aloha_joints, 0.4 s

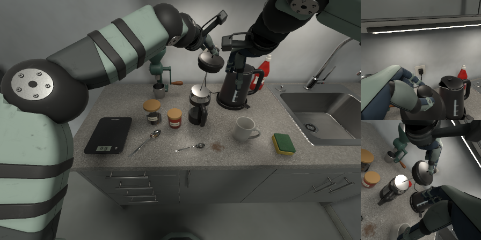R joints 155 26 61 90 74 -25 -29, 506 -159 347, 0 0 -100, 100 0 0, 81, tips 13 -10 103, 18 89 104, 3 90 105, -11 90 102. L joints 129 0 71 56 38 -7 6, 652 -127 370, 22 -71 -67, -97 -14 -18, 15, tips 12 -20 104, 12 -57 105, 5 -38 53, -8 -36 47. Torso joints 739. Camera 135 -2 563, 69 -1 -72, -1 -100 0
[2.255, -0.007, 1.232, 0.982, 0.661, -0.129, 0.104, 0.19, 0.012, -0.020, 0.104, 0.012, -0.057, 0.105, 0.005, -0.038, 0.053, -0.008, -0.036, 0.047, 2.705, 0.448, 1.069, 1.568, 1.295, -0.434, -0.500, 1.00, 0.013, -0.010, 0.103, 0.018, 0.089, 0.104, 0.003, 0.090, 0.105, -0.011, 0.090, 0.102, 0.739]

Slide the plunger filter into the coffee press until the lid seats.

[2.252, -0.006, 1.246, 1.008, 0.675, -0.104, 0.109, 0.00, 0.012, -0.032, 0.101, 0.015, -0.045, 0.102, 0.005, -0.038, 0.053, -0.008, -0.036, 0.047, 2.706, 0.446, 1.068, 1.566, 1.296, -0.436, -0.502, 1.00, 0.013, -0.010, 0.103, 0.018, 0.089, 0.104, 0.003, 0.090, 0.105, -0.011, 0.090, 0.102, 0.738]
